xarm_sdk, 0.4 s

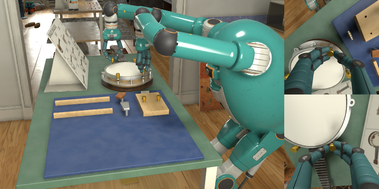R 593 -243 99, -1 0 -100, 100 4 -1, 8, tips 0 -13 145, 12 13 146, -12 12 145. L 461 -53 99, -1 -1 -100, 50 87 -1, 7, tips 0 12 145, 12 -13 146, -12 -11 146. Base. Camera 601 1279 568, -9 -91 -41, -99 10 0
right.set_servo_cartesian([593.2, -243.1, 98.8, -179.6, 0.0, 92.3])
right.set_gripper_position(55)
right.move_thumb(0.0, -13.1, 145.1)
right.move_index(11.5, 12.7, 146.4)
right.move_middle(-11.5, 11.5, 145.5)
left.set_servo_cartesian([461.4, -53.1, 98.5, -179.4, -0.3, 150.0])
left.set_gripper_position(48)
left.move_thumb(0.0, 12.1, 144.6)
left.move_index(11.5, -13.5, 146.3)
left.move_middle(-11.5, -10.7, 145.9)
base.move(0.0, 0.0, 0.0)

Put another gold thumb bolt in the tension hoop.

right.set_servo_cartesian([593.3, -243.1, 89.2, -179.6, 0.0, 92.3])
right.set_gripper_position(0)
right.move_thumb(0.0, -6.5, 142.4)
right.move_index(11.5, 5.7, 143.3)
right.move_middle(-11.5, 6.5, 143.5)
left.set_servo_cartesian([461.4, -53.4, 88.7, -179.4, -0.3, 149.9])
left.set_gripper_position(0)
left.move_thumb(0.0, 2.3, 140.7)
left.move_index(11.5, -3.7, 142.5)
left.move_middle(-11.5, -4.3, 143.3)
